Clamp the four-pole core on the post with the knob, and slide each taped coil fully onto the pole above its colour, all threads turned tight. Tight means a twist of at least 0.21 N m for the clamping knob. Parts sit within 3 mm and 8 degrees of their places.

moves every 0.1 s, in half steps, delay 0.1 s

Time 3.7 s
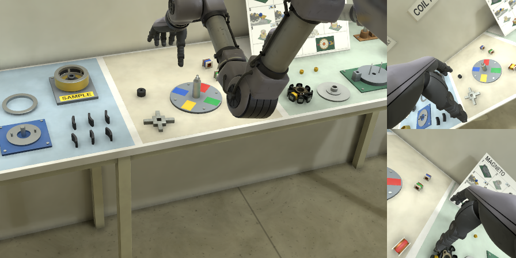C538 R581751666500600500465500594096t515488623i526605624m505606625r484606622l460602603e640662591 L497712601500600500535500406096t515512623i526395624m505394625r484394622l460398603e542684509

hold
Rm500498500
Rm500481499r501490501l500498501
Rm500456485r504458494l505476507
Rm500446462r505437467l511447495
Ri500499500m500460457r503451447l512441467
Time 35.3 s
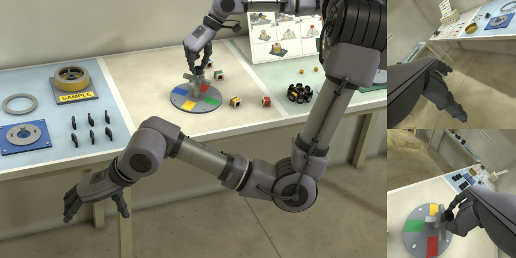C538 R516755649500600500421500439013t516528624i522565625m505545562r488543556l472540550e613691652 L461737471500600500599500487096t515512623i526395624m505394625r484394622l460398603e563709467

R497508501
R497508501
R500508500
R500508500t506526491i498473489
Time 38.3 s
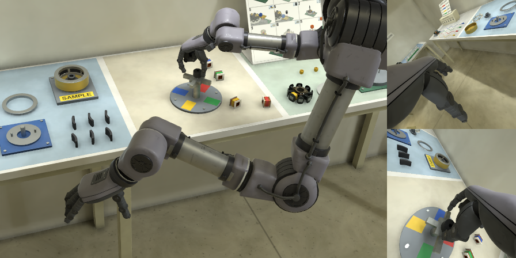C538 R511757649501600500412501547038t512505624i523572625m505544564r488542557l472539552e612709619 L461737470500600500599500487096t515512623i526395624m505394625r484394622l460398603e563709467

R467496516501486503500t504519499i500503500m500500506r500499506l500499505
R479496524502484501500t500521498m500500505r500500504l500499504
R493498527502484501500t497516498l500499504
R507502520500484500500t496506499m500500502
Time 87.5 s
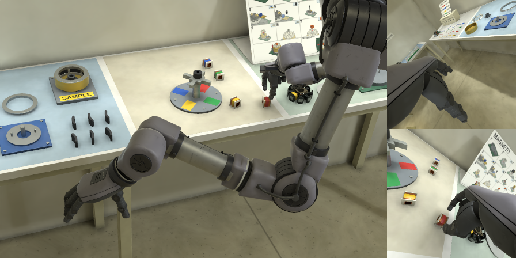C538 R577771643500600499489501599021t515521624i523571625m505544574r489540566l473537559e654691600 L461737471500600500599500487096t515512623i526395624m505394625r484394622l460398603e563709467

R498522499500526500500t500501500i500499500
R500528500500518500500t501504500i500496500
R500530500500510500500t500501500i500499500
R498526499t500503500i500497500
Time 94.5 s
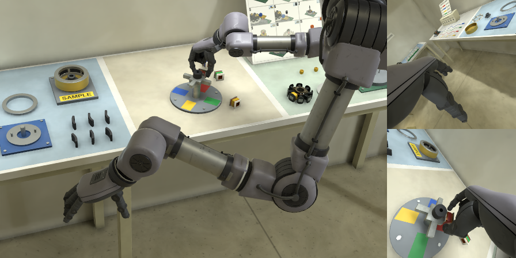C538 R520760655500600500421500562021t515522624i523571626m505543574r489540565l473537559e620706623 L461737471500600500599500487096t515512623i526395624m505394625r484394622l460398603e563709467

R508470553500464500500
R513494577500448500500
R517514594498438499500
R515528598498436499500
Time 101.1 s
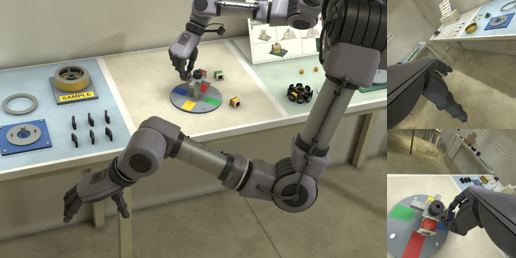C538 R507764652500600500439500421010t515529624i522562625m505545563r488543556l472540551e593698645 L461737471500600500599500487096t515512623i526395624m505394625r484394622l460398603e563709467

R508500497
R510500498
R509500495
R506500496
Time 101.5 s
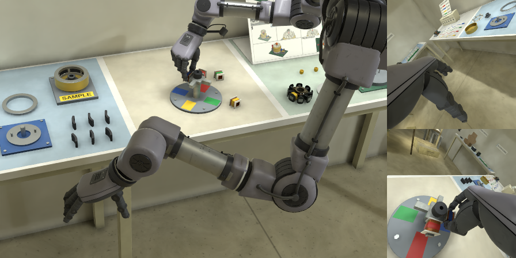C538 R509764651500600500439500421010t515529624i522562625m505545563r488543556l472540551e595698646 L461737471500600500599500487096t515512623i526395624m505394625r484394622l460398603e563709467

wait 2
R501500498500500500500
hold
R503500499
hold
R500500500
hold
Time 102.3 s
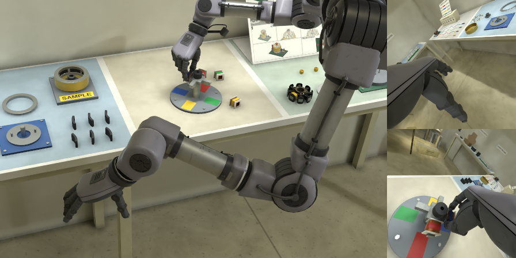C538 R509763651500600501439500421009t514529624i522562625m505545563r488543556l472540551e596698646 L461737471500600500599500487096t515512623i526395624m505394625r484394622l460398603e563709467

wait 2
Rt504514496i499487495
R503500499t501504499i500496499
R505500498t500499500i500501500
R504500500498502499500
R503502499t501499500
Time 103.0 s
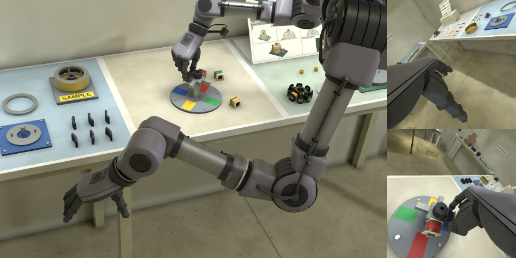C538 R509763651500600500439500421011t514528624i522564626m505545563r488543556l472540551e596698646 L461737471500600500599500487096t515512623i526395624m505394625r484394622l460398603e563709467

R500500500500500500500i500500499
Rt500497500i500503500
Rt501493500i501507500m500499504r500499503l500499503
Rm500500506r500499505l501498505
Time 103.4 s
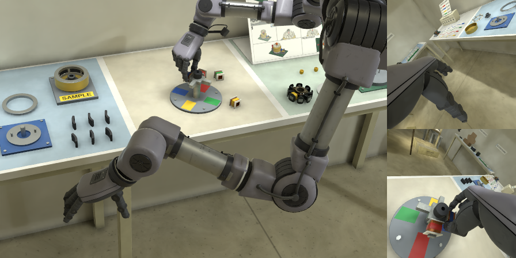C538 R509763651500600500438500421015t514526624i522566625m505545563r488543556l472540551e596698646 L461737471500600500599500487096t515512623i526395624m505394625r484394622l460398603e563709467

Rt500497500i500503500m500500506r500499505l501498505
Rm500500506r500499505l500499505
Rt500501500m500499505r500499504
R500496500r500498504
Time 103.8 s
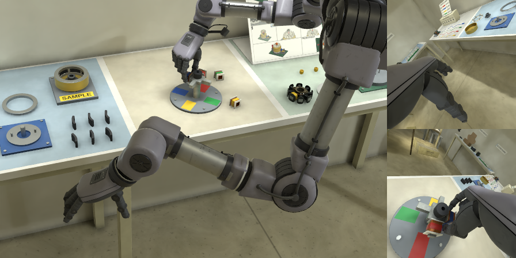C538 R509763651500600500438500421022t515521624i523571625m505544571r489541563l473537558e596698646 L461737471500600500599500487096t515512623i526395624m505394625r484394622l460398603e563709467

R500484500m500500502l500500501
R501470503i500501500
R504456506500506500500
R513452514500514500500
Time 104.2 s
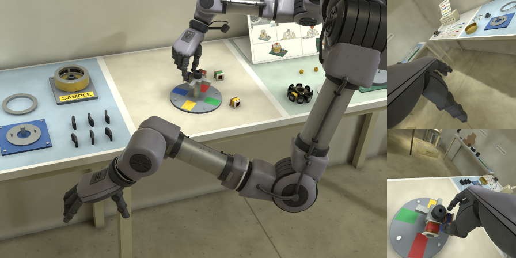C538 R510759651500600500438500421021t515522624i523571625m505544574r489540566l473538559e597696647 L461737471500600500599500487096t515512623i526395624m505394625r484394622l460398603e563709467

R534466534500526500500
R552486552500538500500
R565508567500546500500
R569526573500552500500
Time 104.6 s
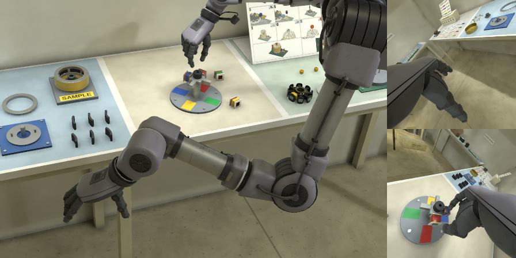C538 R517753660500600501422501437021t515522624i523572625m505544574r489540566l473538559e609686658 L461737471500600500599500487096t515512623i526395624m505394625r484394622l460398603e563709467

R569540573499554502500
R566548569499554502500
R556552558500548500500
R543552547500540500500
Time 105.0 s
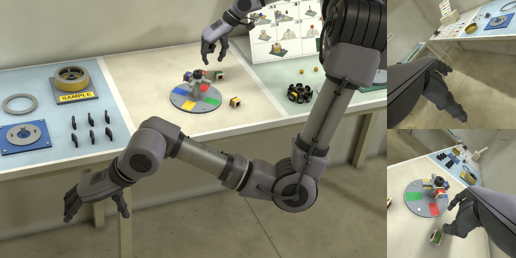C538 R532762675500600500404500471021t515522624i523572625m505544574r489540566l473538559e621673665 L461737471500600500599500487096t515512623i526395624m505394625r484394622l460398603e563709467

R527544529502522501500
R513534514502508501500
R504518506
hold
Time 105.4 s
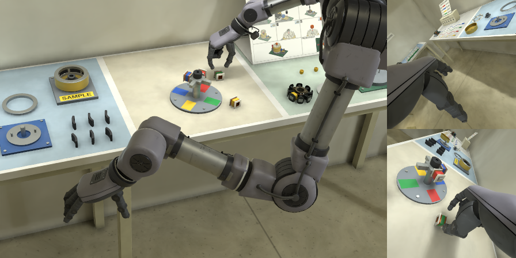C538 R537770680500600500401500485021t515522624i523572625m505544574r489540566l473538559e624677661 L461737471500600500599500487096t515512623i526395624m505394625r484394622l460398603e563709467

hold
hold
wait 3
R499514497
R500526496t500501500i500499500
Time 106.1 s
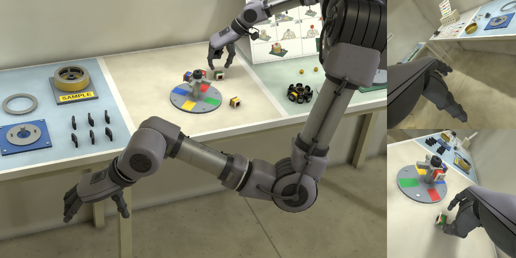C538 R537770680500600500401500485021t515522624i523572625m505544574r489540566l473538559e624678661 L461737471500600500599500487096t515512623i526395624m505394625r484394622l460398603e563709467

R500534494t500504500i500497500
R501532498t500501500i500499500
R500526500t500503500i500497500
R500518500t500504500i500495500
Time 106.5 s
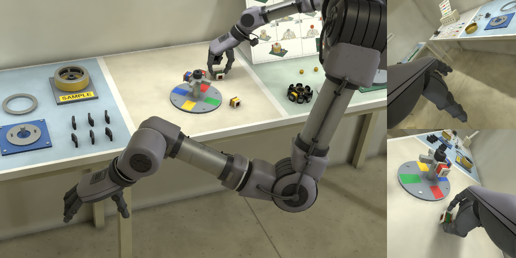C538 R537777680500600500401500485018t515524624i523570625m505544574r489540566l473538559e622684656 L461737471500600500599500487096t515512623i526395624m505394625r484394622l460398603e563709467

hold
R500504500t500504500i500495500
Rt500504500i500495500
R498498499t500506499i499494499
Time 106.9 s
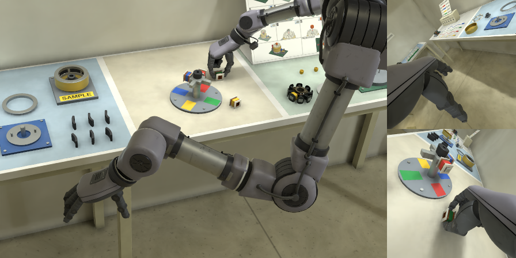C538 R537779680500600500401500485012t515528624i522565626m505544574r489540566l473538559e621686655 L461737471500600500599500487096t515512623i526395624m505394625r484394622l460398603e563709467

R498486499t502521493i498480492m500500498r500501498l500500498
R500474494500496500500t504533486i497469484m500500497r500500497
R500464474500482500500t505529488i498472486m500500497r500500497l500500497
R499460450500468500500t506526490i498474488m500500497r500500497
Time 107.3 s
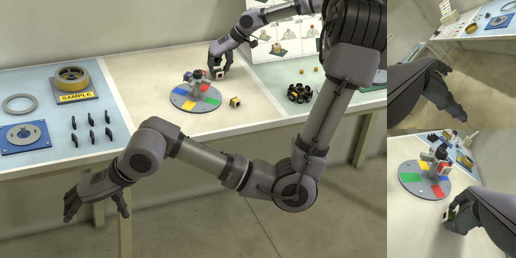C538 R536776679500600500401500484008t513530624i522563625m505544572r489540564l473538558e622684656 L461737470500600500599500487096t515512623i526395624m505394625r484394622l460398603e563709467

R498462428500454500500t507524491i498476489m500500497r500500497l500500498
R496466407498444499500t507522492i498478490m500500497r500500497l500500498
R493470399498438499500t507520493i498480491m500500497r500501497l500500498
R491476398498440499500t507519494i498481493m500500497r500501497l500501498
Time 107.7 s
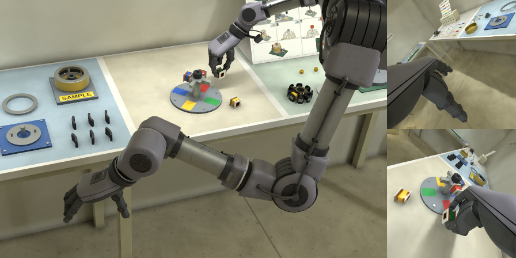C538 R536769665500600500411500455008t512530624i522562625m505544568r489540560l473538555e624679660 L461737471500600500599500487096t515512623i526395624m505394625r484394622l460398603e563709467

R488480406498444499500t507518494i499482493m500500497l500501498
R484486419498452499500m500500497r500501498l500501498
R479490446500470500500t505518494
R478494469
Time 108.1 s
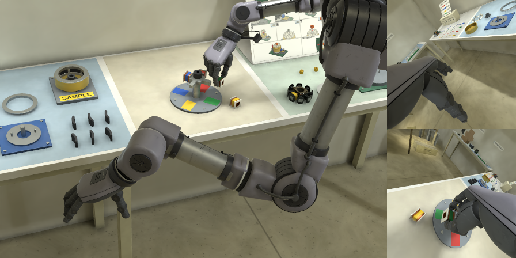C538 R534764646500600500435500424009t515530624i522563625m505544565r488541557l473539552e622686654 L461737471500600500599500487096t515512623i526395624m505394625r484394622l460398603e563709467

R488498488t504521493i498479491m500501499r500501499l500501499
R494500498498500499500
R498500499i498478491l500501499
Rt505522492
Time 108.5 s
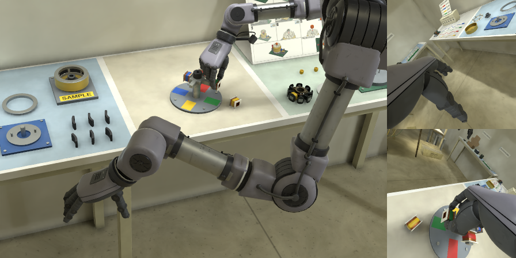C538 R531764642500600500440500420009t515530624i522563625m505545563r488543556l472540551e619690651 L461737471500600500599500487096t515512623i526395624m505394625r484394622l460398603e563709467

hold
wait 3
R496500498
R494500500500502500500
R490500502
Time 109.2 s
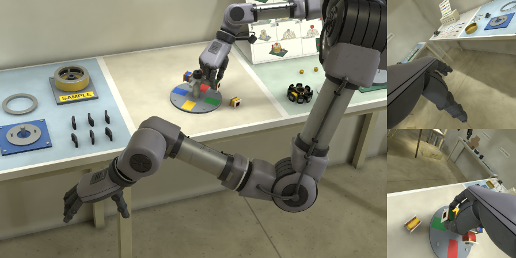C538 R531764641500600500440500420009t514530624i522563625m505545563r488543556l472540551e619690650 L461737471500600500599500487096t515512623i526395624m505394625r484394622l460398603e563709467

R491500505
R491500505
R491498505
R490498504
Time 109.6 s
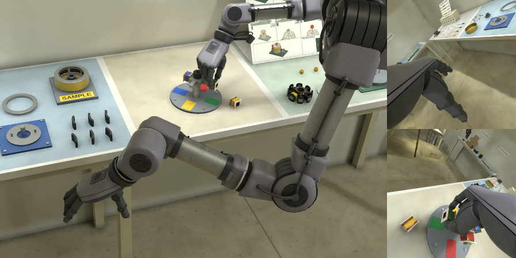C538 R529764642500600500439500421009t514530624i522563625m505545563r488543556l472540551e618691650 L461737471500600500599500487096t515512623i526395624m505394625r484394622l460398603e563709467

R490500504
R492500503
R491500505
R491500505
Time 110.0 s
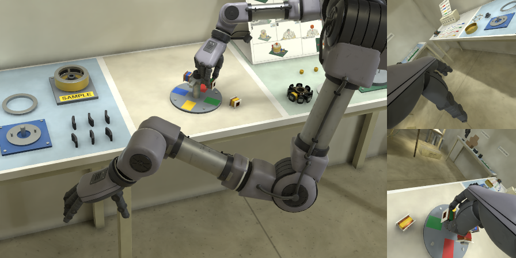C538 R527764643500600500439500421009t515530624i522563625m505545563r488543556l472540551e616692649 L461737471500600500599500487096t515512623i526395624m505394625r484394622l460398603e563709467

R490500504
R492500503
R491498505
R491498505
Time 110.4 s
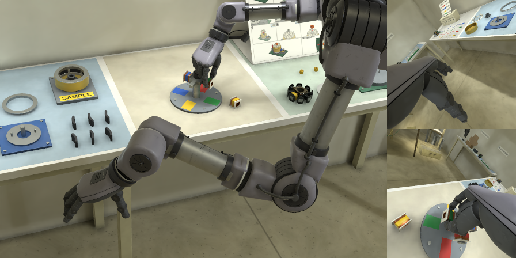C538 R525764644500600500439500421009t515530624i522563625m505545563r488543556l472540551e614693649 L461737471500600500599500487096t515512623i526395624m505394625r484394622l460398603e563709467

R490500504
R490500504
hold
R497500503
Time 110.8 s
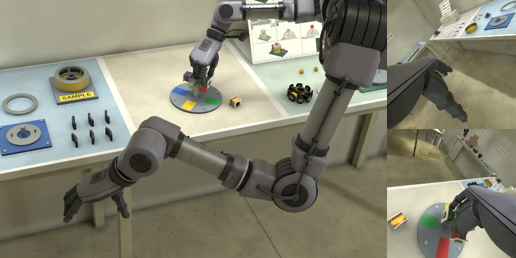C538 R523764645500600500439500421009t515530624i522563625m505545563r488543556l472540551e612694649 L461737471500600500599500487096t515512623i526395624m505394625r484394622l460398603e563709467

hold
R497498501
hold
Rt502511497i499489496
Rt501500500i500499500
Rt500499500i500501500
hold
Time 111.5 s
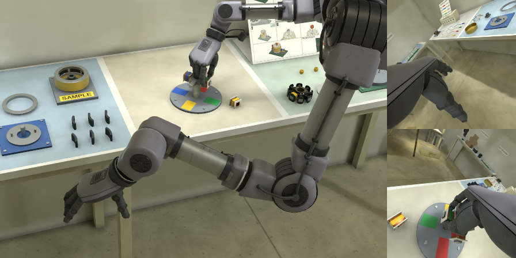C538 R523764645500600500439500421011t515528624i522564626m505545563r488543556l472540551e611694649 L461737471500600500599500487096t515512623i526395624m505394625r484394622l460398603e563709467

Rt500500499i500501500
hold
Rt500496500i501505500m500500501r500500501
Rt500493501i501506500m500499505r500498505l500499504
Rt500495501m500500506r500497506l500499505
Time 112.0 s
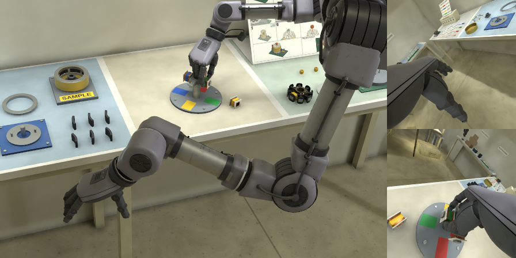C538 R523764645500600500439500421014t515527623i522566626m505545563r488543556l472540551e611694649 L461737471500600500599500487096t515512623i526395624m505394625r484394622l460398603e563709467

Ri500502500m500500506r500498507l500499505
Rm500500506r500499505l500499504
Rm500499505r500500504l500499504
R502492501
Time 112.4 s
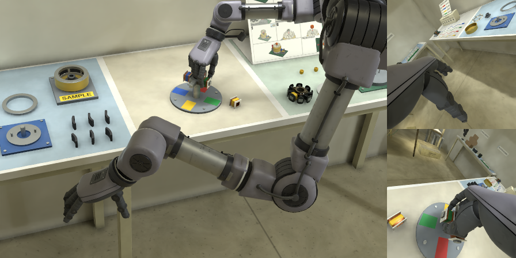C538 R523764645500600500439500421021t515522624i523571626m505544571r489540564l473538557e611694649 L461737471500600500599500487096t515512623i526395624m505394625r484394622l460398603e563709467

R500482500m500500503
R503470499
R507460499500502500500
R522466499500510500500
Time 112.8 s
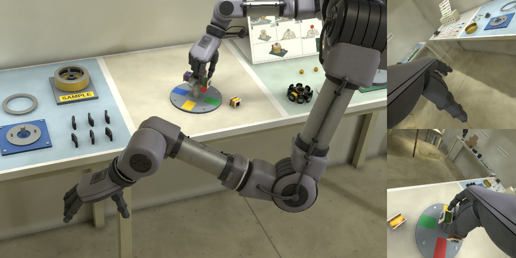C538 R523760645500600500439500421021t515522624i523571626m505543575r489540566l473538559e612692651 L461737471500600500599500487096t515512623i526395624m505394625r484394622l460398603e563709467

R540484493500518500500m500500499
R556504487500524500500
R565518486500528500500
R566528487500530500500
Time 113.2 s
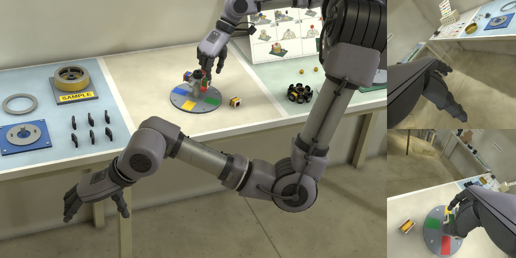C538 R531756644500600500430500428021t515522624i523571626m505544574r489540566l473538559e622683657 L461737471500600500599500487096t515512623i526395624m505394625r484394622l460398603e563709467

R564534488499530502500
R557540487499530502500
R548542490500526500500
R533540494500520500500
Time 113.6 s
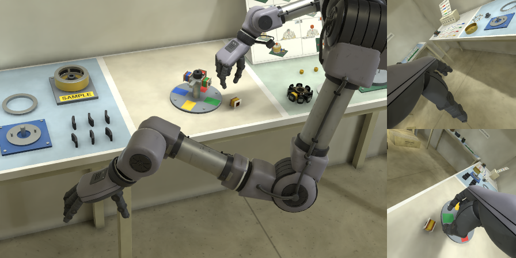C538 R544763641500600500416500446021t515522624i523571626m505544574r489540566l473538559e636678654 L461737471500600500599500487096t515512623i526395624m505394625r484394622l460398603e563709467

R519534497
R509524499
hold
R500504500501502498500
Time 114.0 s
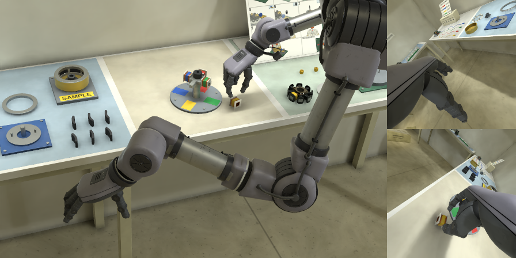C538 R549770640500600500411500453021t515522624i523571626m505544574r489540566l473538559e640682647 L461737471500600500599500487096t515512623i526395624m505394625r484394622l460398603e563709467

hold
R500500500500500500500
hold
hold
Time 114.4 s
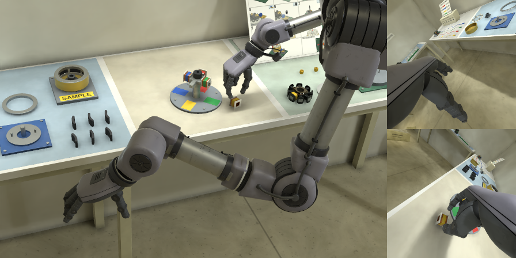C538 R549770640500600500411500454021t515522624i523571626m505544574r489540566l473538559e640683646 L461737470500600500599500487096t515512623i526395624m505394625r484394622l460398603e563709467

hold
R499512497
R499524497t500501500i500499500
R497532497
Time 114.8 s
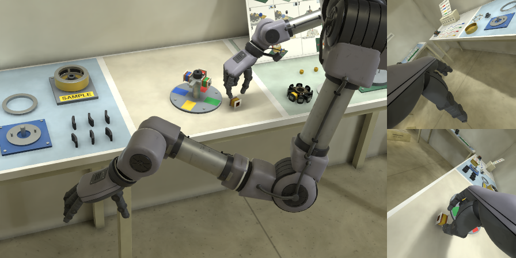C538 R549771640500600500411500454021t515522624i523571626m505544574r489540566l473538559e640683646 L461737471500600500599500487096t515512623i526395624m505394625r484394622l460398603e563709467

R498532499t500502500i500498500
R500526500t500505500i500496500
R500516500t500505500i500495500
R500510500t500505500i500495500
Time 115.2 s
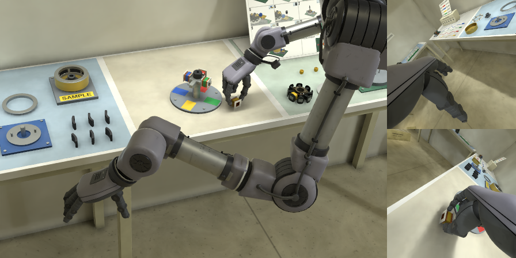C538 R549778640500600500411500454017t515524624i522569626m505544574r489540566l473538559e638689641 L461737471500600500599500487096t515512623i526395624m505394625r484394622l460398603e563709467

R500504500t500504500i500495500
Rt500504500i500496500
R500498500t501514496i499486495m500500499r500500499l500500499
R500484500t503527490i498474488m500500497r500500497l500500497
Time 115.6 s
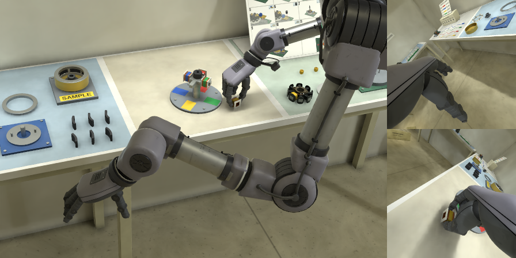C538 R549779640500600500411500454011t515528625i522564626m505544574r489540566l473538559e638689640 L461737471500600500599500487096t515512623i526395624m505394625r484394622l460398603e563709467

R494468498500506500500t504530488i498471486
R479458493500524500500t505527489i498475488m500500497r500500497l500500498
R461452486500542500500t507524490i498476489m500500497r500500497l500500498
R438456476500558500500t507522492i498478490m500500497l500500498
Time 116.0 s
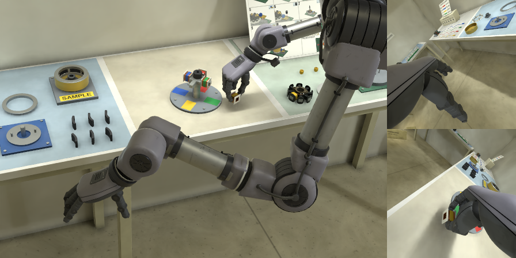C538 R547773639500600500408500460007t511531624i522562625m505544571r489540563l473538556e639688640 L461737471500600500599500487096t515512623i526395624m505394625r484394622l460398603e563709467

R425464473502568501500t507521493i498479491m500500497r500500497l500500498
R413474470502572501500m500500497l500501498
R410482473502574501500t507521493i499480492m500500497r500501497l500501498
R410488477500572500500m500500497l500501498
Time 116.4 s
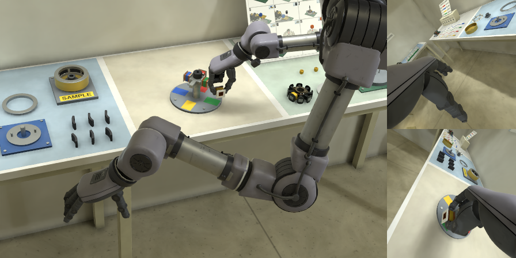C538 R533766634500600500400500506008t513530624i522562625m505544567r489540559l473538554e635701619 L461737471500600500599500487096t515512623i526395624m505394625r484394622l460398603e563709467

R411490480500568500500t506520493i498481492r500501498l500501498
R422494489502558501500m500501498r500501499
R440498498502542501500
R467500512501524498500t505522492i498479491r500502499l500501499
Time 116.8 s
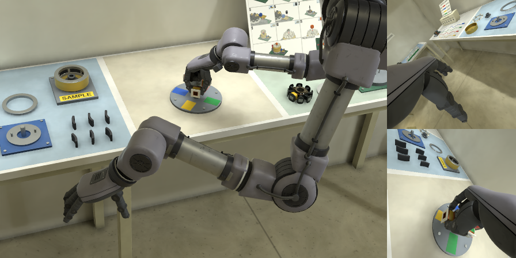C538 R515763630500600500414500552009t514530624i522563625m505544564r488541557l472540551e614711596 L461737470500600500599500487096t515512623i526395624m505394625r484394622l460398603e563709467

R487500521
R499500519502502501500
Rt505523492i498478490
R500502500
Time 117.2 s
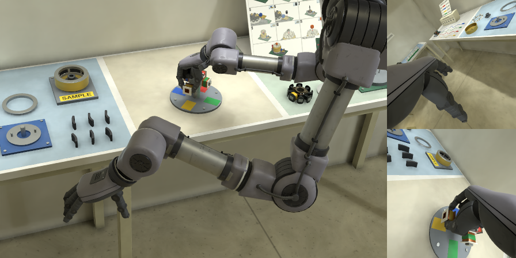C538 R510763633500600500421500561009t514530624i522563625m505545563r488543556l472540550e608712596 L461737471500600500599500487096t515512623i526395624m505394625r484394622l460398603e563709467

hold
Rt506524491i498477490
hold
Rt506525491i498476490
hold
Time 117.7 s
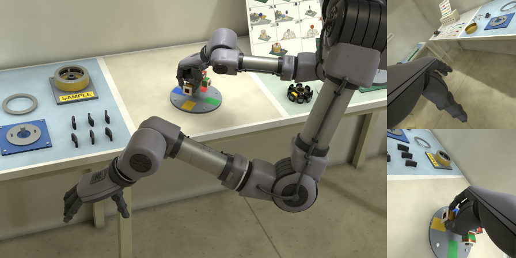C538 R510764633500600500421500561009t514530624i522562625m505545563r488543556l472540550e608712596 L461737471500600500599500487096t515512623i526395624m505394625r484394622l460398603e563709467

hold
Rt506523492i498477490
R501500503500502500500
R502500505500506500500i498478491
R503500508
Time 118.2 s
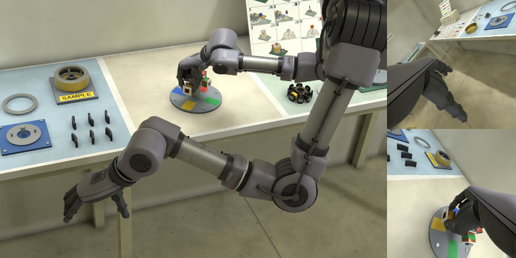C538 R510764634500600500421500561009t514530624i522563625m505545563r488543556l472540550e608712596 L461737471500600500599500487096t515512623i526395624m505394625r484394622l460398603e563709467

R503500508t506522493i498479491
R505500509
R505500509
R505498509
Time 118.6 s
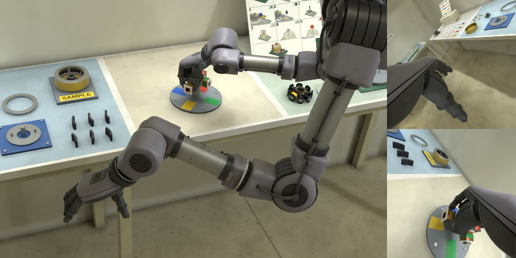C538 R511764635500600500422500563009t515530624i522563625m505545563r488543556l472540550e609712598 L461737471500600500599500487096t515512623i526395624m505394625r484394622l460398603e563709467

R505498509
R504500510
R504500510
R505500509
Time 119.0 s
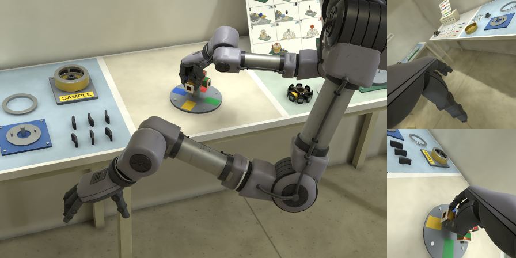C538 R512764637500600500422500563009t515529624i522563625m505545563r488543556l472540550e610712600 L461737471500600500599500487096t515512623i526395624m505394625r484394622l460398603e563709467

R505500509t504521493i498480492
R505500509
R504500510
R505500509
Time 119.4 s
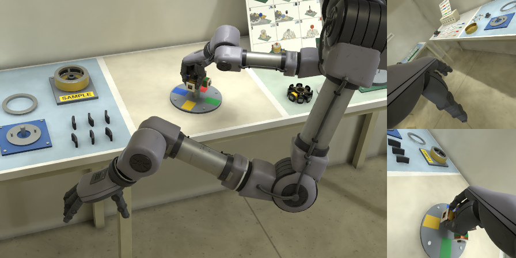C538 R513764639500600500422500563009t515530624i522563625m505545563r488543556l472540550e611712602 L461737471500600500599500487096t515512623i526395624m505394625r484394622l460398603e563709467

R505498509
R505498509
R505500509
R502500505
